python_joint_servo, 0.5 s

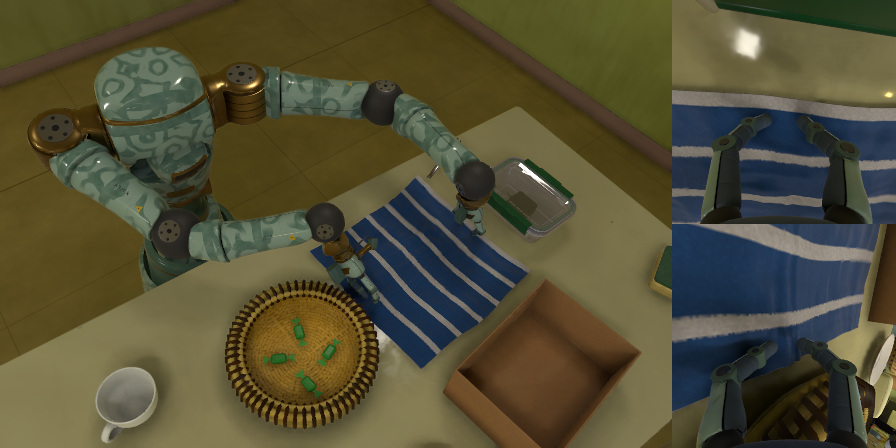R joints 83 -23 -70 53 37 -74 54, 484 238 14, 53 28 -80, 77 22 59, 15, tips 0 -11 94, 0 15 97. L joints 96 67 -85 63 -104 95 10, 424 489 11, -5 20 -98, 96 27 0, 19, tips 0 16 96, 0 -14 97. Torso joints 261. Camera 889 -52 902, -52 28 -81, 43 90 4
right.servo_j([1.443, -0.405, -1.221, 0.931, 0.641, -1.296, 0.946])
right.gripper.move(0.015)
right.move_thumb(0.000, -0.011, 0.094)
right.move_index(0.000, 0.015, 0.097)
left.servo_j([1.681, 1.178, -1.476, 1.103, -1.819, 1.656, 0.182])
left.gripper.move(0.019)
left.move_thumb(0.000, 0.016, 0.096)
left.move_index(0.000, -0.014, 0.097)
torso.move(0.261)

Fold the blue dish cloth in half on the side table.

right.servo_j([1.437, -0.413, -1.139, 0.917, 0.779, -1.427, 0.889])
right.gripper.move(0.038)
right.move_thumb(0.000, -0.033, 0.098)
left.servo_j([1.661, 1.299, -1.469, 1.310, -1.801, 1.667, 0.269])
left.gripper.move(0.022)
left.move_index(0.000, -0.017, 0.098)
